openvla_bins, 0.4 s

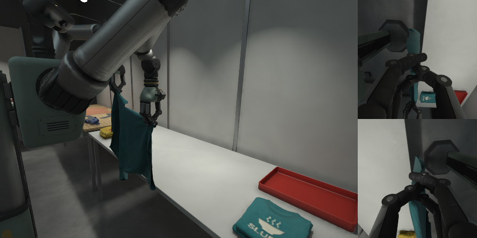R -115 11 730, -2 98 22, -74 13 -66, 0, tips 0 2 141, 23 -6 142, 0 16 150, -23 -6 141. L -337 -159 947, -1 98 22, 74 -14 65, 0, tips 0 -2 142, 23 8 141, 0 -16 149, -23 7 141. Base. Camera 533, 1 -98 -22

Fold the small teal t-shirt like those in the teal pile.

123 170 132 127 128 128 0 128 128 128 128 128 128 128 128 128 128 128 128 122 173 135 128 128 128 0 128 128 128 128 128 128 128 128 128 128 128 128 128 128 128
